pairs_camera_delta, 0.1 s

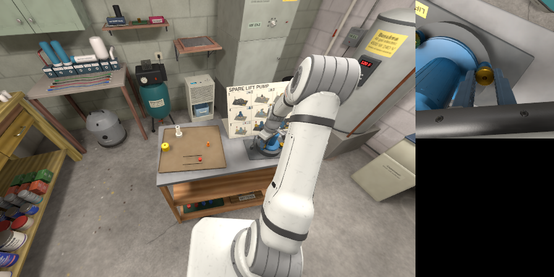R 316 34 846, 2 66 75, -80 46 -38, 25. Base. Camera 730, 0 -67 -74

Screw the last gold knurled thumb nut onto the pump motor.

position x=+0 y=-1 z=+1 rotation rx=+0.5 ry=+18.5 rz=+21.0 grip=-4 | base forward=+0 left=+0 turn_left=+0.0
